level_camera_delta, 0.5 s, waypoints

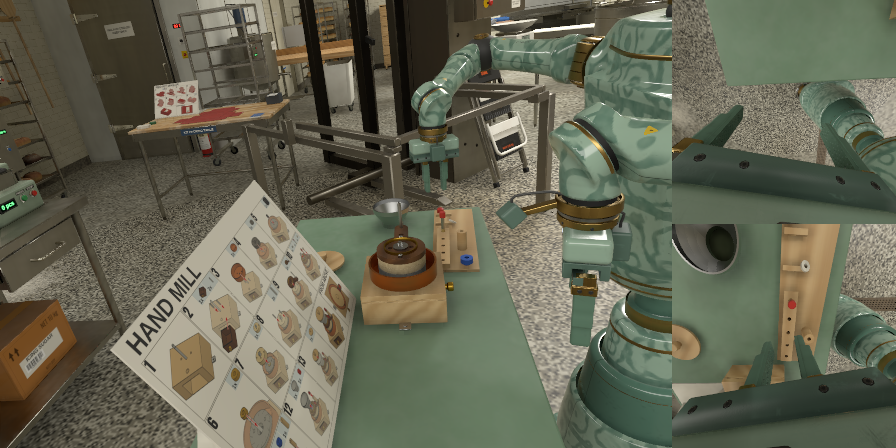R 191 429 1097, -1 100 -1, 100 1 8, 30. L 257 379 489, 0 100 0, 40 0 91, 108. Base. Camera 598, -6 41 91, 99 14 0

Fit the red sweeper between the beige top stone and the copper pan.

R519551537501502499500 L500500500500500500500 B500500500
